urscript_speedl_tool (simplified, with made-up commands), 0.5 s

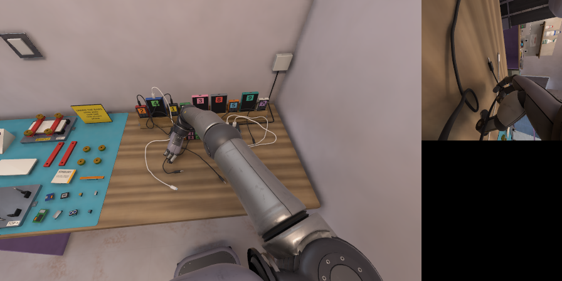R -173 616 386, -53 85 5, -9 0 -100, 27, tips 13 12 91, 13 67 91, 5 37 63, -8 33 55. Base. Head -15 53. Camera 1485, 0 80 60, 100 0 0

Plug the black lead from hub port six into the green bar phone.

speedl(in_tool([-0.027, 0.043, -0.071, -0.10, 0.10, -0.18]), a=5)
rq_move(169)
set_thumb([0.000, 0.000, 0.000])
set_index([0.000, 0.000, 0.000])
set_middle([0.000, 0.000, 0.000])
set_ring([0.000, 0.000, 0.000])
set_base([0.000, 0.000, 0.000])
set_head([0.00, 0.00])
